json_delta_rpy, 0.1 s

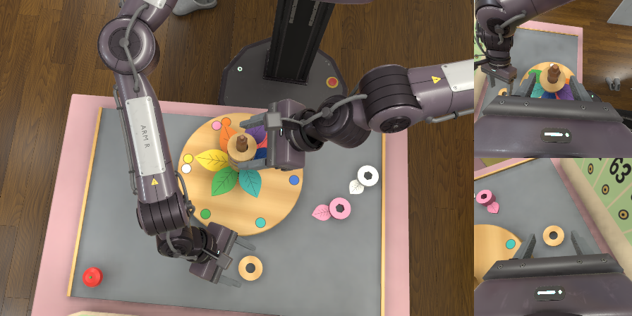R 677 -71 71, 16 66 -73, 97 -24 0, 73. L 463 -99 279, 7 -67 -74, -99 -11 0, 68. Base. Camera 676 -86 1044, -24 -3 -97, -15 99 0

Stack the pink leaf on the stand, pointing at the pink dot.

{"left": {"position": {"x": -0.5, "y": 19.7, "z": 0.9}, "rotation": {"roll": 1.0, "pitch": 0.2, "yaw": 1.8}}}
